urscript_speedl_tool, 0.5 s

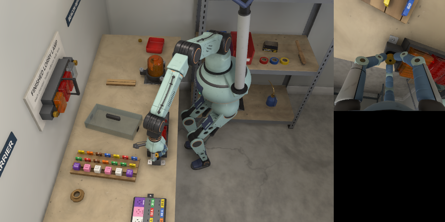R -50 1251 801, 0 100 1, 24 -1 97, 20, tips 0 -15 146, 16 11 146, -17 10 146. Base. Camera 1323, 0 76 65, 100 0 0

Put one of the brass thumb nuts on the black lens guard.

speedl(in_tool([-0.001, 0.000, 0.000, 0.00, 0.00, 0.00]), a=5)
rq_move(204)
set_thumb([0.000, -0.033, 0.013])
set_index([0.049, 0.020, 0.024])
set_middle([-0.049, 0.023, 0.023])
set_base([0.000, 0.000, 0.000])
